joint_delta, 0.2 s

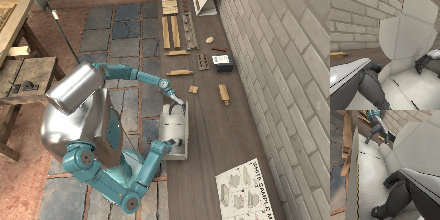R joints 39 28 -56 109 30 -67 21, 444 -51 857, 0 1 -100, 76 65 1, 67, tips 15 4 124, 21 88 125, 4 86 125. L joints 27 44 -34 90 94 -42 2, 485 165 875, -16 -72 -68, -96 26 -5, 94, tips -5 3 120, 21 -105 124, 4 -106 125. Torso joints 336. Base. Camera 443 -566 2058, -2 55 -83, 100 -5 -6

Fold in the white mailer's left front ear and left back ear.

R493499496486496514496485t501508500i500500500m500505501 L518509514460569420438502t517507503i500500500m500500500 B500500500
